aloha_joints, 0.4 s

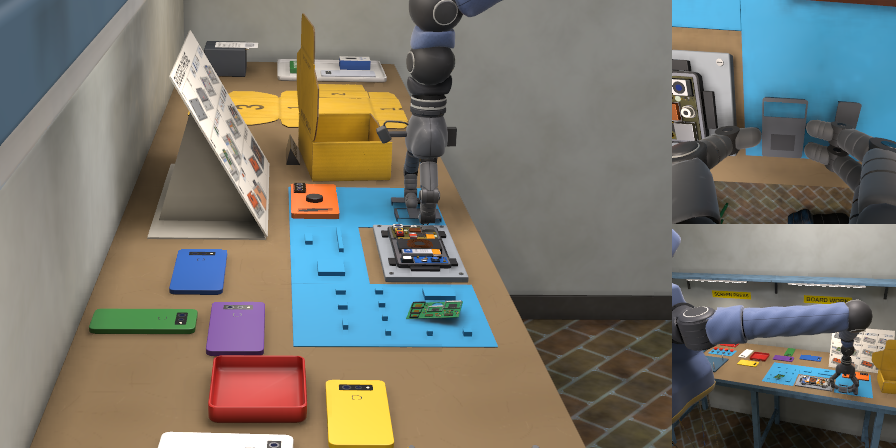R joints 100 57 -129 86 -59 7 -167, 759 -586 7, 0 1 -100, 27 -96 -1, 52, tips 0 -39 162, 15 36 163, -15 37 163. Torso joints 743. Base. Camera 514 1229 622, 20 -92 -33, -97 -22 3
[1.745, 1.000, -2.256, 1.500, -1.038, 0.129, -2.908, 0.34, 0.000, -0.039, 0.162, 0.015, 0.036, 0.163, -0.015, 0.037, 0.163, 0.743, 0.000, 0.000, 0.000]

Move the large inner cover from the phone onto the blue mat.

[1.751, 1.002, -2.254, 1.503, -1.044, 0.131, -2.908, 0.34, 0.000, -0.038, 0.162, 0.015, 0.038, 0.164, -0.015, 0.037, 0.163, 0.743, 0.000, 0.000, 0.000]
